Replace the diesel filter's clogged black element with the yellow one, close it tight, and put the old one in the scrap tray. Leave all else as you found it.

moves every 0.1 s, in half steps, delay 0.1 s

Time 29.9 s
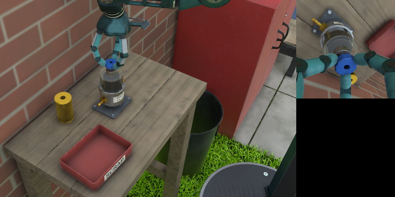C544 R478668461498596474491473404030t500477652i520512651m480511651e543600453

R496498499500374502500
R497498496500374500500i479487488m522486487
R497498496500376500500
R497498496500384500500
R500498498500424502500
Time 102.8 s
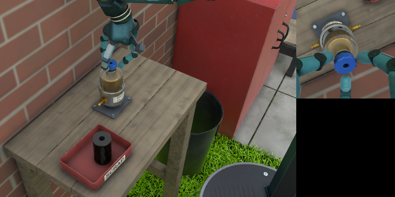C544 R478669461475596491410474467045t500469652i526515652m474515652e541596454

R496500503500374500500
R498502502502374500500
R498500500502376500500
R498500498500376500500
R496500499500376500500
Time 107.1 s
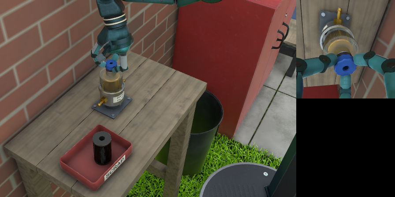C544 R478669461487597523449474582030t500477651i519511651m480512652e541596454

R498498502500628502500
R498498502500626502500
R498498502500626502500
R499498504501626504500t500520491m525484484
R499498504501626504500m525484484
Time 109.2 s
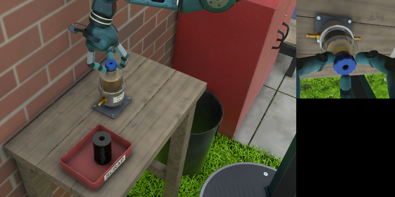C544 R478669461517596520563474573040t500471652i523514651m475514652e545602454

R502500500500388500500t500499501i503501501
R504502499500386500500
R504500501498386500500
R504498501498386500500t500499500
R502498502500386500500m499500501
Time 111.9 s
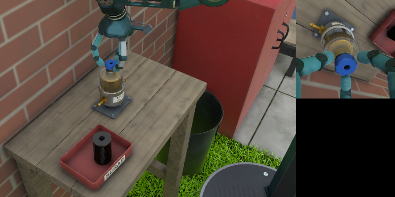C544 R478669461488597477455474415039t500472653i524514652m476514653e542598453

R500500500500514500500t500501500i499500500m502499499
R502500498500552500500t500512495i486492493m515491492
R502498498500596500500t500524489i472484483m530483482
R502498498500618500500t500535479i460477468m541476467
R501498496500622500500t500534478i460477467m541476466
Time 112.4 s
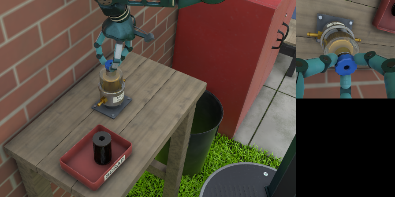C544 R478669461479597486420474445029t500477652i520512652m480511652e541596453

R499496496498624500500t500533479i461477468m540477467
R499496496498624502500t500532480i462478469m539477468
R498496498500622502500t500532481
R498496498500622502500
R496496499500624502500
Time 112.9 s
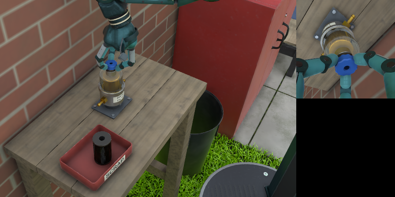C544 R478670461479597515420474555028t500478651i520511651m481511652e541596454

R496496501500624502500
R494496501500624502500
R494496503500624502500
R497496504500624502500
R497496504500622502500
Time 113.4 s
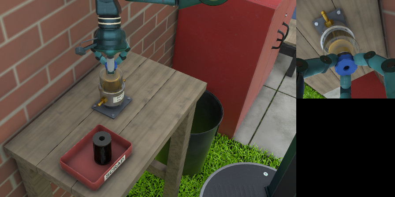C544 R478670460501597526503474597028t500478651i520511651m481511652e542598455

R497496504502614502500
R499496506502606502500
R499496506502596502500
R499496506502588500500
R501496506502578500500
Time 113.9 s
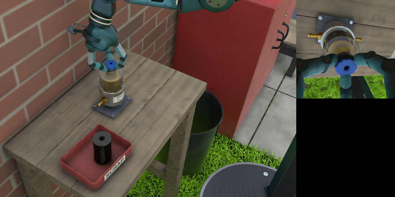C544 R478670461521597514580475555028t500478651i520511651m480511652e545602454

R501496506502568500500
R501496504502554500500
R503496504502540500500
R503496504502524500500
hold
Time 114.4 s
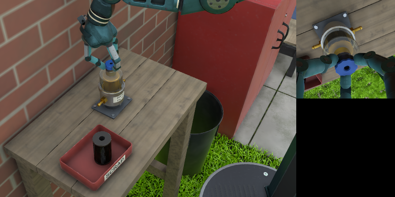C544 R477670461525597503596475513029t500478651i520511651m480512652e546603454

R502496502
hold
Rt500524487i470483479m532482478
Rt500509497i489493495m512493495
R502494502t500499500i500500501m500500501
R502492502t500499500i501501500m499500500
R504490501t500499499i501501499m499500499
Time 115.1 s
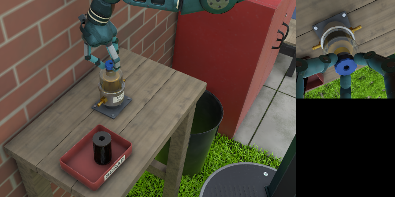C544 R477669461525597503596475511033t500476652i521512652m478513654e546603454

R506476499501500504500t500499499i502501499m499501499
R510460499501496508500t500496500i505503500m495503499
R520452497500492516500t500488500i510506501m490506500
R530452496501486524500t500483501i514508501m487508500
R542460495502482528500t500482501i516509501m485509500
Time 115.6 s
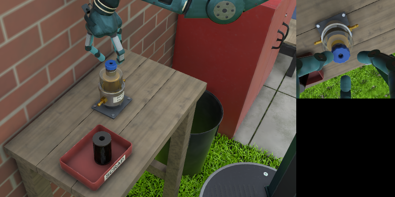C544 R480661461516599504598483514050t500466652i528516652m471517653e551610454

R548464494502480532500t500483500i516510500m485509499
R554472493500480532500t500485500i515509500m486508500
R562476494500480532500
R576480492500480532500m495503500
R587484489502480530500
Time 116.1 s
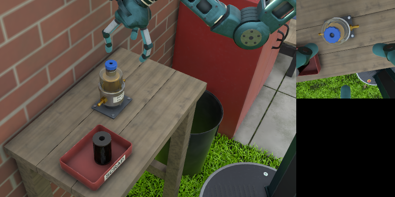C544 R493652460486599505594512531097t500443653i549528653m451528653e571628453

R591488488501484524500
R585492489500490516500
R568498493499496508500
R546500494500498502500
R524502497
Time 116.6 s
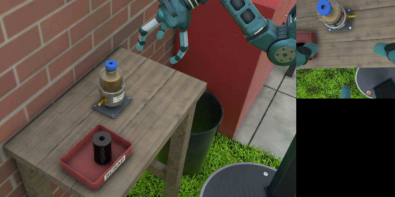C544 R513649457469595504587527540099t500442653i550529653m450529653e597639450

hold
hold
hold
hold
hold
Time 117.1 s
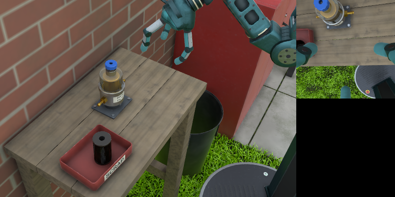C544 R515650457469595504587527541099t500442653i550529653m450529653e599640450

hold
hold
hold
hold
hold
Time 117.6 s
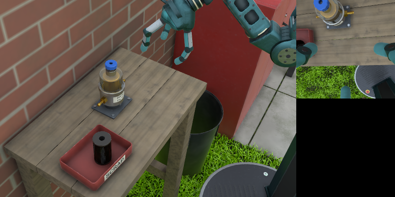C544 R515650457469595504587526541099t500442653i550529653m450529653e599640450

done
